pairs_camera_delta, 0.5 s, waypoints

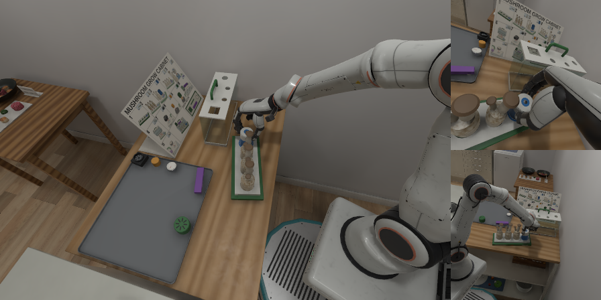R 93 -76 878, -7 66 74, -76 -52 39, 46, tips 22 31 176, 33 99 177, 9 99 177, -14 61 80, -31 59 72. Base. Camera 791, -4 -57 -82

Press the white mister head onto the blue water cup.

position x=+0 y=+1 z=+1 rotation rx=-0.1 ry=+0.2 rz=-0.2 grip=-14 thumb thumb_x=-1 thumb_y=+0 thumb_z=+0 index index_x=+0 index_y=-1 index_z=+0 middle middle_x=+0 middle_y=-1 middle_z=+0 ring ring_x=-1 ring_y=+0 ring_z=+0 little little_x=+1 little_y=+0 little_z=+0 | base forward=+0 left=+0 turn_left=+0.0
